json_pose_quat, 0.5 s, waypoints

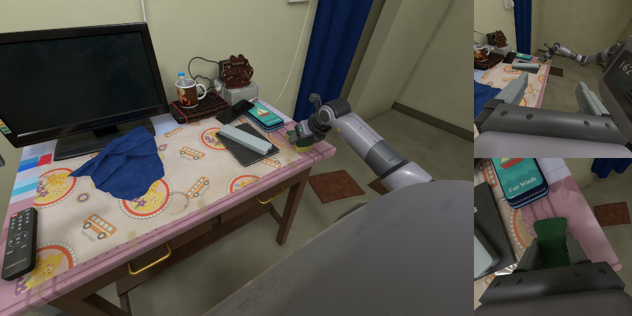R 517 -545 26, 55 -15 -82, -26 -97 1, 49. L 398 121 302, 5 -98 -19, -100 -6 2, 94. Camera 129 -44 470, 63 -39 -67, -52 -85 0
{"right": {"position": [0.517, -0.545, 0.026], "rotation": [0.041, 0.947, -0.123, 0.294], "gripper": 0.049}, "left": {"position": [0.398, 0.121, 0.302], "rotation": [0.443, 0.564, -0.525, 0.458], "gripper": 0.094}}

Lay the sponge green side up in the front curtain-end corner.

{"right": {"position": [0.516, -0.545, 0.024], "rotation": [0.044, 0.949, -0.122, 0.288], "gripper": 0.085}, "left": {"position": [0.397, 0.121, 0.302]}}
